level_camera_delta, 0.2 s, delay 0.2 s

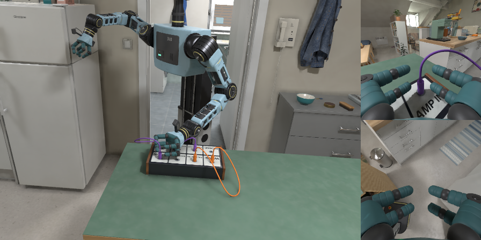R -551 325 1502, -38 84 -39, -72 0 70, 24, tips 19 -20 109, 19 20 109, -19 20 109, -19 -20 109. L -61 571 957, -63 10 -77, -77 3 63, 35, tips 19 26 112, 19 -25 112, -19 -25 112, -19 25 112. Base. Camera 1534, 2 41 91, 100 -5 0

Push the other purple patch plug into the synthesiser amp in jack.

R501500501500500500501t500500500i500500500m500500500r500500500 L524440523502500498509t500505502i500495502m500495502r500506502
